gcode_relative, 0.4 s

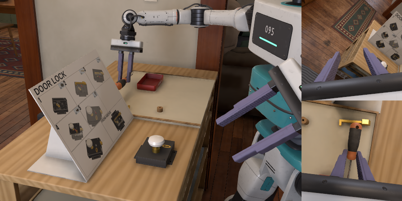R 507 -490 92, 12 25 -96, 90 -44 0, 26. L 410 377 289, 67 -31 -68, 13 -84 52, 67. Base. Camera 673 896 610, -18 -90 -40, -98 19 2

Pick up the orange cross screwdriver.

T1 G91 G1 X-53.7 Y91.3 Z10.0 A2.8 B1.4 C2.9 S0.1
T2 G91 G1 X22.0 Y-92.8 Z-55.4 A-21.0 B13.2 C-16.1 S54.0
